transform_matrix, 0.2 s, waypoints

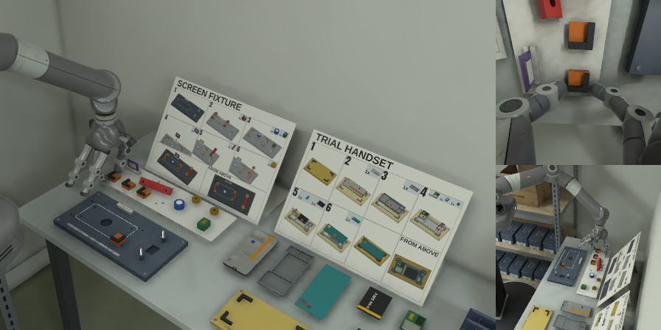R 691 84 36, 0 0 -100, -96 27 0, 31, tips 0 -28 176, 30 125 157, 0 26 178, -30 125 157. Base. Camera -378 -623 964, 79 21 -58, 31 -95 8
matrix: -0.273 -0.962 0.003 0.691 -0.962 0.273 0.000 0.084 -0.001 -0.003 -1.000 0.036; gripper: 0.031; thumb: 0.000 -0.028 0.176; index: 0.030 0.125 0.157; middle: 0.000 0.026 0.178; ring: -0.030 0.125 0.157
base: 0.000 0.000 0.000

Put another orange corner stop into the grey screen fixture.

matrix: -0.272 -0.962 0.000 0.691 -0.962 0.272 0.001 0.084 -0.001 0.001 -1.000 0.035; gripper: 0.011; thumb: 0.000 -0.021 0.176; middle: 0.000 0.020 0.178; ring: -0.030 0.124 0.157
